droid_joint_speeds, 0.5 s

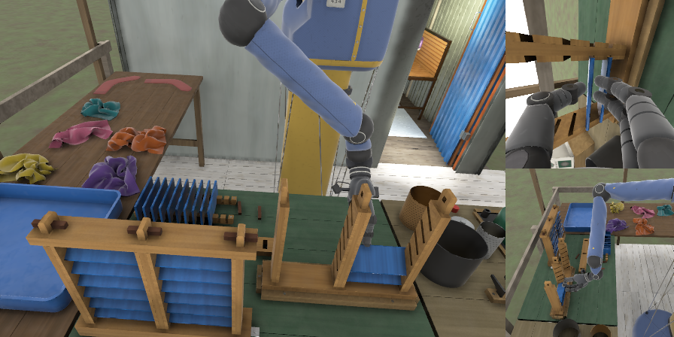R joints 85 16 -127 100 -36 -65 -19, 854 4 957, 82 1 -57, -57 1 -82, 13, tips 0 -18 176, 15 17 178, -15 17 179. Torso joints 927. Base. Camera 1442 -305 1613, -81 -2 -59, -5 100 4

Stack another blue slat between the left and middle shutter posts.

[-0.40, 0.31, 0.73, 0.24, -1.14, -0.18, 0.76, 0.91, 0.000, 0.000, 0.000, 0.000, 0.000, 0.000, 0.000, 0.000, 0.000, -0.001, 0.000, 0.000, 0.000]
